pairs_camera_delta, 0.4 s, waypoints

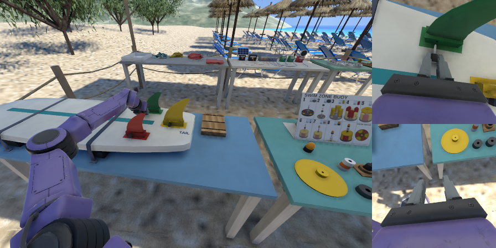R 458 205 215, 6 24 97, 100 6 -7, 45. L -256 -75 848, 10 24 96, 99 9 -12, 18. Base. Head 30 36. Camera 588, 0 -81 -59

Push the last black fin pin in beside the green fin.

R: position x=+0 y=+0 z=+0 | L: position x=+1 y=+3 z=+3 rotation rx=+0.0 ry=+0.0 rz=+0.0 grip=-18 | base forward=+0 left=+0 turn_left=+0.0
